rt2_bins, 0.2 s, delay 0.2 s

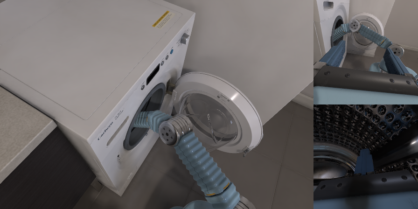R 739 -547 450, 52 -85 10, -55 -43 -72, 0. L 312 72 694, -3 -100 -7, -100 2 4, 94. Camera 299 -19 1281, 23 -49 -84, -86 -51 6

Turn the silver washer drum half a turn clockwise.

0 145 118 131 147 140 136 255 128 128 128 128 128 128 0
